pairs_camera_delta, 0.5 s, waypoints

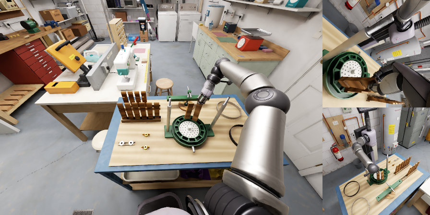R 219 -32 604, -23 57 79, -47 65 -60, 5, tips 12 30 106, 18 48 103, 4 48 106, -8 34 56. Base. Head -16 47. Camera 1500, 0 -68 -73

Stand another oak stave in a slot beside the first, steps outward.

position x=-8 y=+2 z=+2 rotation rx=+4.2 ry=+1.6 rz=+1.1 grip=-5 thumb thumb_x=+0 thumb_y=+13 thumb_z=-4 index index_x=+0 index_y=-5 index_z=-2 middle middle_x=+0 middle_y=-6 middle_z=-3 ring ring_x=+0 ring_y=+0 ring_z=+0
